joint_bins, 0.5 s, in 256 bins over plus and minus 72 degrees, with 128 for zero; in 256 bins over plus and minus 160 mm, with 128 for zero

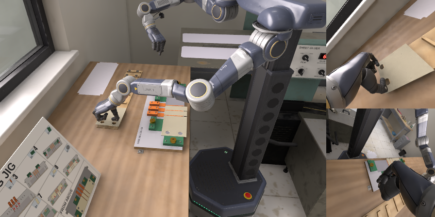R joints 67 94 -101 84 131 -89 -108, 391 -300 997, 0 0 -100, -50 87 0, 0, tips 21 44 81, 18 48 125, 6 44 75, -9 40 67, -23 39 60. L joints 12 62 -72 44 48 -45 18, 689 69 851, 0 0 -100, -95 30 0, 25, tips 16 -19 107, 17 -75 108, 6 -43 74, -10 -40 66, -21 -39 60. Torso joints 620. Base. Camera 589 978 1578, -14 -79 -60, -99 17 1

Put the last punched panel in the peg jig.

128 128 128 128 128 128 128 0 128 128 128 128 128 128 128 128 128 128 128 128 128 128 128 126 128 124 124 131 130 128 66 128 128 128 128 128 128 128 128 128 128 128 128 128 128 128 127 128 128 128
